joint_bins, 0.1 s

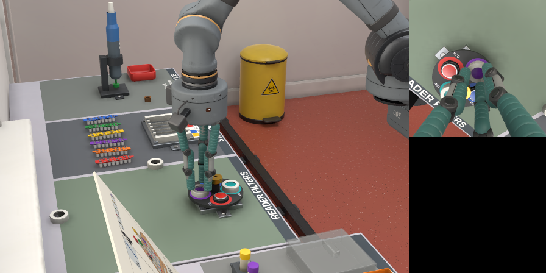R joints -14 33 34 113 -10 38 60, 540 -71 50, 0 0 -100, 100 3 0, 22. Torso joints 667. Camera 824 927 643, -25 -86 -43, -96 28 0

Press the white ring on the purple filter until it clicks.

128 128 128 128 128 128 128 36 128
